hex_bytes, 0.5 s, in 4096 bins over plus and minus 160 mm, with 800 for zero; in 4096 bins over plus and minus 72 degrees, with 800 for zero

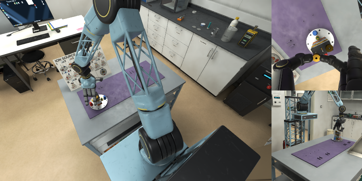R -329 773 574, 0 100 0, 3 0 -100, 18, tips 0 -23 157, 30 108 170, 0 18 159, -30 105 172. Base. Camera 913, 0 80 61, 100 0 0

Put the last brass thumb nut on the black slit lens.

8137FF859800800800FAE800800800800800800800800800800800800800800800
